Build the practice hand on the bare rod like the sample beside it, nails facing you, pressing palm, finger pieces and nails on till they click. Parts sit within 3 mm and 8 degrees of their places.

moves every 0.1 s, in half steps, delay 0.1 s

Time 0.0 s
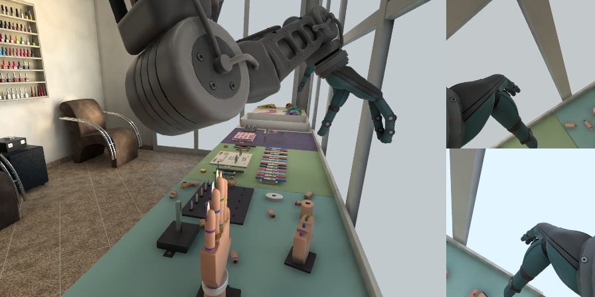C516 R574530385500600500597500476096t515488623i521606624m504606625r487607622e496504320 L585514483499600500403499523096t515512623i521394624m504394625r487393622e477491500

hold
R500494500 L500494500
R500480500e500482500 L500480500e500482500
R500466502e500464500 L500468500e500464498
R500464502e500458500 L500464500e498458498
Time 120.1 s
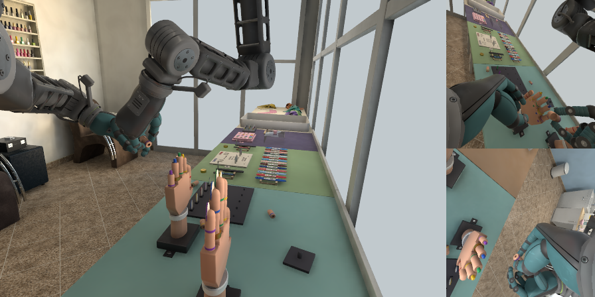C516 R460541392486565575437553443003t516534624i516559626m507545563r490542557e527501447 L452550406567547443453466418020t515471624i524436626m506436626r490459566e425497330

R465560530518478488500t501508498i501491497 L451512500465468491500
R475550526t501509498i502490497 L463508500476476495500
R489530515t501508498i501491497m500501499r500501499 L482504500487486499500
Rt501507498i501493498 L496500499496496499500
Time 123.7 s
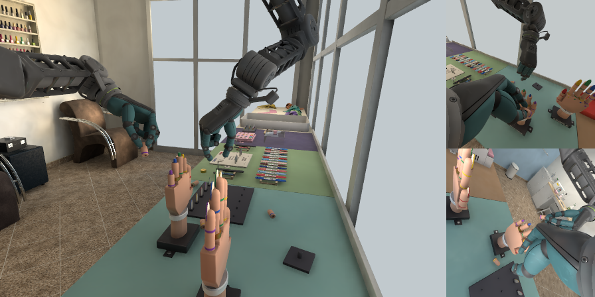C516 R504553410502597522407510465014t515526624i515568626m506543573r490540566e565470480 L460543398524580445412494452002t515462624i525445625m506446625r490457555e418496327

R598572567469528507500e528434525 L549488471544550505500
R593580564477522505500e513466512 L547492470542548506500
R586586560486512503500 L545496470542548506500
R577592555 L543500473542548506500
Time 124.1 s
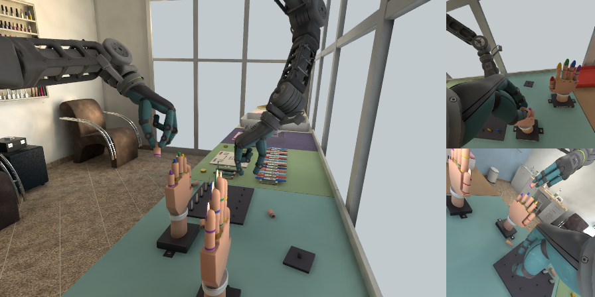C516 R525569424500600502402500482014t515526624i515568626m506543574r490540566e572455487 L470541393504595469401500487002t515462624i525445625m506446625r490457555e415495324

R569598549 L536508476540546506500
R562596542 L525516481534540505500
R543582530 L514524489523526503500
R526564519 L507528494515514501500
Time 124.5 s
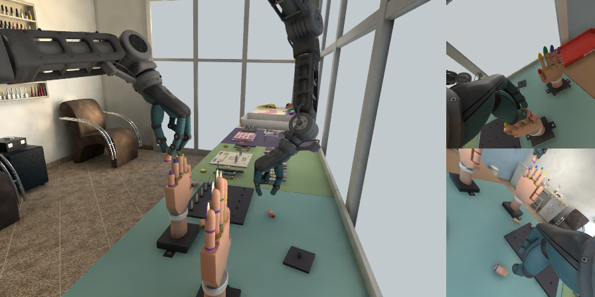C516 R540590434499600501402499482014t515526624i515568626m506543574r490540566e569462484 L476544389494600498402494519002t515462624i525445625m506446625r490457555e410493323

R512536510 L502518498
L500506500502502500500
hold
hold
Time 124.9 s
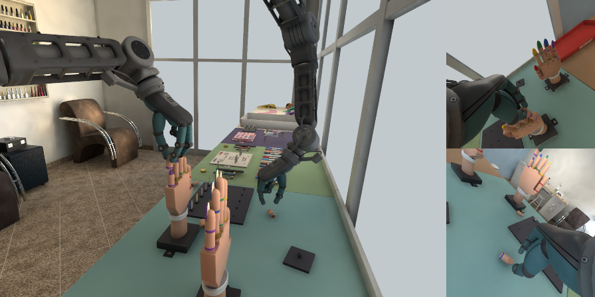C516 R542597436500600501402500483014t515526624i515568626m506543574r490540566e566468482 L477547389493600503403493523002t515462624i525445625m506446625r490457555e409493322

hold
hold
R504510479 L498500500502496498500t503490497i497508497m500503499
R508522461 L498500500503490493500e500490480
R506532462 L497502496504486491500
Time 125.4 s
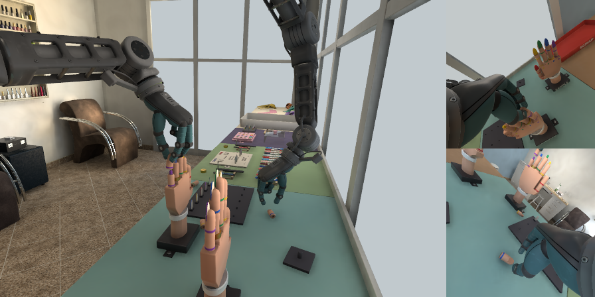C516 R543597435500600501401500483014t515526624i515568626m506543574r490540566e565469481 L477547389494600503403494521002t515462624i524445625m506446625r490457555e409493322

R503534477t500505500i500493500 L498502498506484491500
R500524492 L498500500507486492500
R502510498t500505500i501493500 L498500498505490493500
Rt500505500i501493500 L500504500503494495500
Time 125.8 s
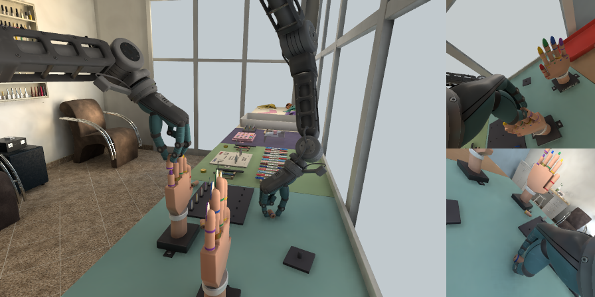C516 R544604429500600501401500483008t515530625i515563626m506543574r490540566e563476475 L476547389500600506401499511002t515462624i524445626m507446625r490457555e407489316

Rt500505500i501492500 L500508500
Rt500501500i501494499 L502508500
R502504500500500498500t500505498i501492497 L502508500
Rt501510497i502487495m500500497r500500497 Lt503489497i498509497
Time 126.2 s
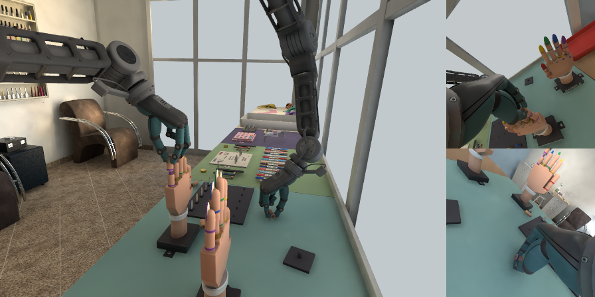C516 R544604429499600501401499483004t515532625i515560627m506543574r490540566e563476475 L476548389502600508400501508002t515462624i524445626m507446625r490457555e407488315

Rt501514495i502485494
R502502502m500500497r500500497 Lt503489496
Rt501514496m500500497r500500497
Rm500500497 L498504500t503486495i498511495m499504498
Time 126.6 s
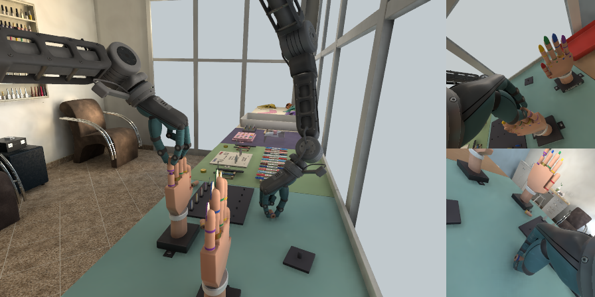C516 R544604429500600500401500483003t515533624i516558626m506543571r490541563e563476475 L477549389502600508400501508002t515462624i524445626m507446625r490457555e407488315

Rm500500497r500500497 L498506500498506502500t503479491i497514493m499508496r500500501
L500508502496510503500i497515493
Rm500500497r500501497 L498508502498508502500t504478491
L494510501
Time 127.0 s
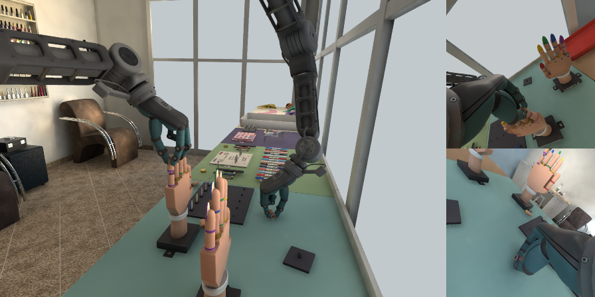C516 R544604429500600500401500483003t515533624i516558626m507543568r490541560e563476475 L477549389502600507401501512000t515461623i524445625m506447624r490457556e407489316

L492514500
Rm500500497r500501498 L490518500
L488522500
L488524500t505480492i494515494m499508497r500500499
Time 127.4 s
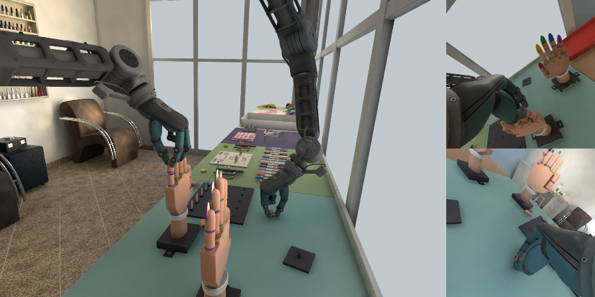C516 R544604429500600500401500483003t515533624i516558626m507544565r490542557e563476475 L476550389502600507401501513000t515460623i526446625m506447624r490457556e406490317

Rm500501499r500501499 L488524500t503480492i495512496m499509496
L490520500
L494514501
L500508502
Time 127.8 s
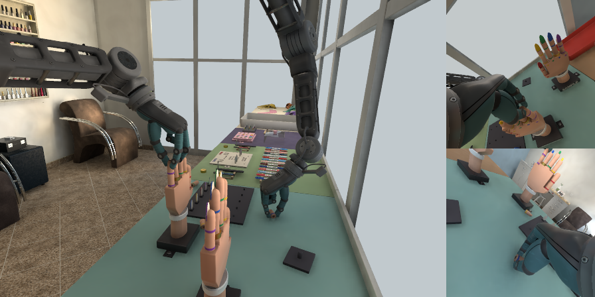C516 R544604429500600500401500483003t515533624i516558626m507544563r490543556e563476475 L476551389503600507401502513000t514460623i524444626m505448623r490457555e406489317

L500508502
L500508500
L498508500
hold
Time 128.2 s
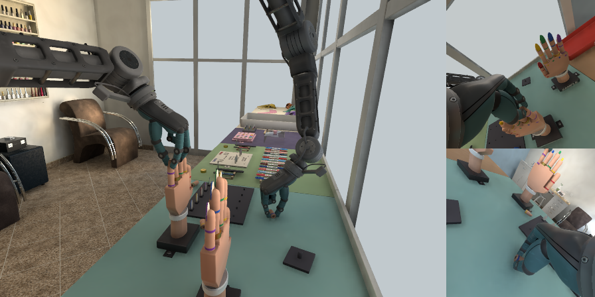C516 R544604429500600500401500483003t515533624i516558626m507545563r490543555e563476475 L477550389501600507401501513000t514460623i524445626m505449623r490457555e407490317

R500498500 Lt503484494i497510496m501506497
R500476498507496505500 Lt501495498i499503499m500502499
R497452495515494513500 L498506500t500501500i500499500m500499500
R490438484531492520500 Lt500503500i500497500m499497500
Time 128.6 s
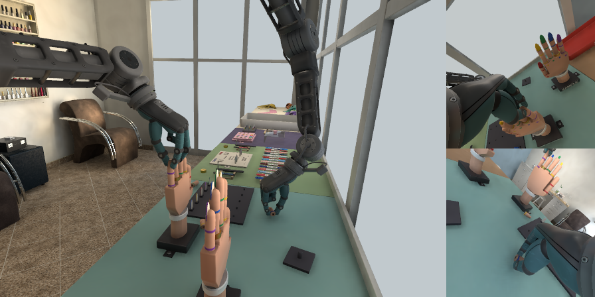C516 R543600429497600504402498481003t515533624i516558626m507545563r490543555e564475475 L476550389501600507401501513000t514461623i525444626m505449623r490457555e407490317

R474434473548488525500e524494477 L498500500498500500500t500501500i500499500m500499500
R464434463559490520500 L498480500494494499500t500502500i500498500m500497501
R455436460566494511500 L501462506489486496500t500507500i500491499m500490501r500501503
R452440457567496496500 L509464512478474490500t500507501i499491499m501489501r500501505
